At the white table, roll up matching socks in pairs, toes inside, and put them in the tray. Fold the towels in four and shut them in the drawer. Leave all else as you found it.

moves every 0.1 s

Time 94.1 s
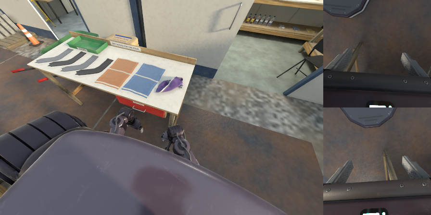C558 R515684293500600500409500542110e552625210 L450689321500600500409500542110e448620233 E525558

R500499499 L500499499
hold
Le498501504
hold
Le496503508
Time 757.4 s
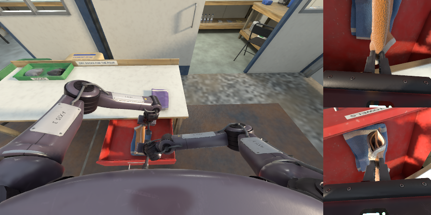C555 R467678298459585534410456500008e574602285 L467678336468593517406467500007e433569307 E500554

R504502499 L504502499
R505503500 L504502499
R505503500 L505502500
R505502499 L505503500
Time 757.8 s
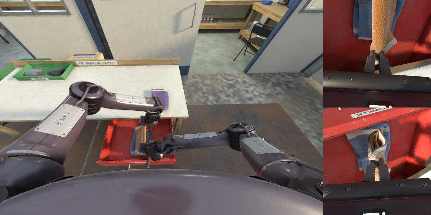C555 R469679299459585534410456500008e575602285 L469679336467593518406466499007e436570307 E500554

R505502499 L504503499
R505503499 L504502499
R505503500e501497502 L505502499500500501500
R504503500 L505503499
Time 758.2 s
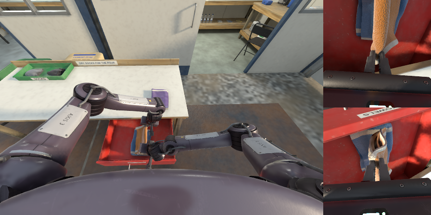C555 R471681299459585534410456499008e577601285 L471681336466593517406466499007e439571307 E500554

R505503500 L504503499
R505503499500500499500 L504503499
R504503499 L504502500
R503503499 L504503500
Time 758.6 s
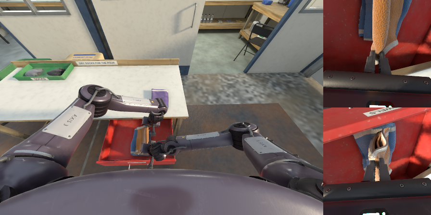C555 R473682299459585534410457499008e578601285 L472682336466592517406465499007e441573306 E500554

R504503499 L504503499
R504503499500500499500 L504503499
R504504499 L504503499
R504504500 L503503499
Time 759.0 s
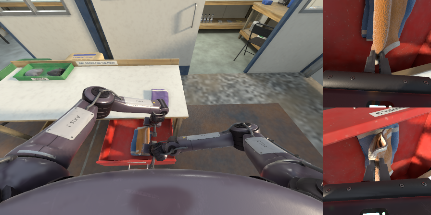C555 R474684299460585533409458499008e578601284 L474684336466592517406466499007e443574306 E500554

R504504500 L503503500
R504504500 L504503500
R504504499500501499500 L504503499
R504503499 L503503499
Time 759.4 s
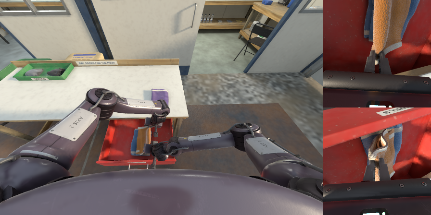C555 R476686299460585534409458500008e579601284 L476686337466592517406466499007e445576305 E500554

R504503499500500499500 L503503499
R504504500 L504503499
R504504500 L504503499
R504503499500500499500 L504503500
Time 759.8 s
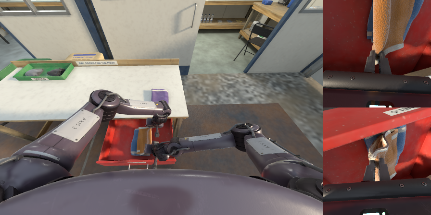C555 R478688299461586534409459500008e580601284 L478688336466592517406466499007e448577304 E500554

R504503499 L503503500
R503503499e500498502 L504504499
R503504499 L504504499
R504503500500500499500 L504503499
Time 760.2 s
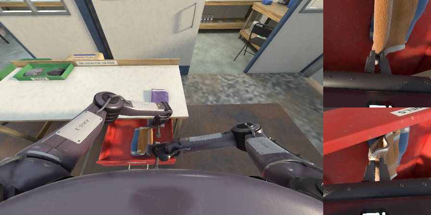C555 R479689299461586533409459499008e580600284 L480690337466592517406465499007e450579304 E500554

R504504500 L503503500
R504504500 L503503500e503508496
R504504499500500499500 L503503499
R504503499 L503503499
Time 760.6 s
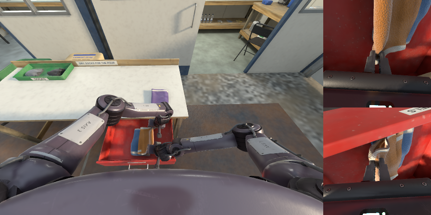C555 R481691300462586533408460499008e581600284 L481691337466592517406465499007e451581302 E500554

R504503499500501499500 L504503499
R504504499 L504503499
R504504499500500499500 L504503499
R503504500 L503503499
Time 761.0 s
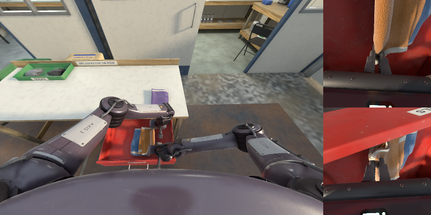C555 R483693299463587533408461500008e581601283 L483693337466592517406465499007e454583301 E500554

R503504500500500499500 L503504500e505507496
R503503499 L503504500e504508495
R504503500500500498500 L503503499e505507495
R504504500 L503503499
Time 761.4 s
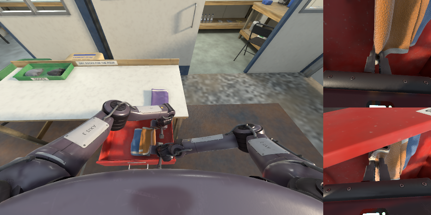C555 R485695300464587533407462499008e582601283 L485695337466592517406465499007e456586299 E500554

R503504499 L503503499
R504504499 L503503499
R504503500500500499500 L503503500
R503504500 L504503500
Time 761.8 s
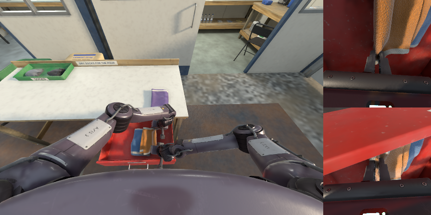C555 R487697300465588533407463499008e582601283 L486697337466592517406465499007e458587298 E500554

R503504499500500499500 L504503500
R503504499 L503504499
R504504500501500498500 L503504499e505507494
R504503499 L503503499e505507494
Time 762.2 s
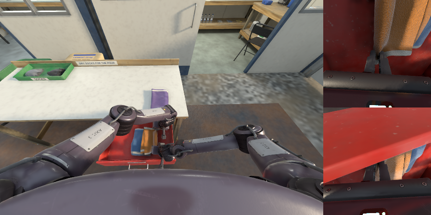C555 R488699300466588533407464499008e582601282 L488699338466592517406466499007e461589296 E500554

R503503499 L502503499e507505495
R503504500500501499500e498499502 L503503499
R503504500 L503503500
R503503500500500499500 L503503500
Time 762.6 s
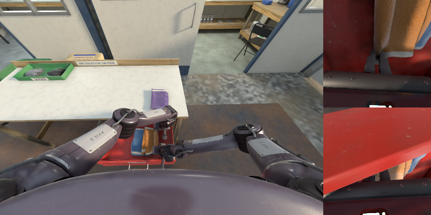C555 R490700300467588534406465500008e582601283 L489701338466592517406465499007e464591294 E500554

R504504499 L502503499
R502502499500500499500
L500499499
R499499499500500499500
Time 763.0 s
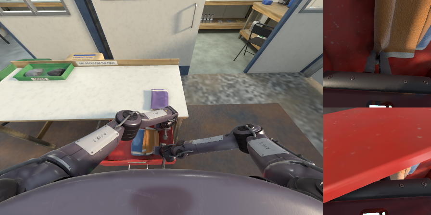C555 R491702300467588534406466500008e582601282 L490702338466592517406465499007e466591293 E500554

hold
hold
R500500499
hold
L498499499
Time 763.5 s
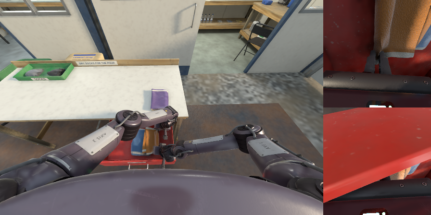C555 R491702300468588534406466499008e582601282 L490702338466592517406465499007e466591293 E500554

R499500499
hold
hold
R500500499500500499518 L499498499500500500518
R500500499500500500500
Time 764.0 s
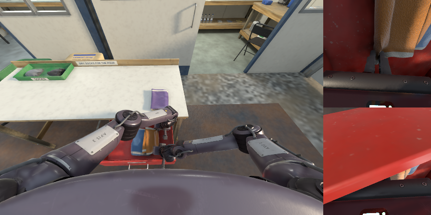C555 R490702300468589533406466499008e582601282 L490702338466592517406465499007e466591293 E500554

L499499499
hold
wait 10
R499499500
hold
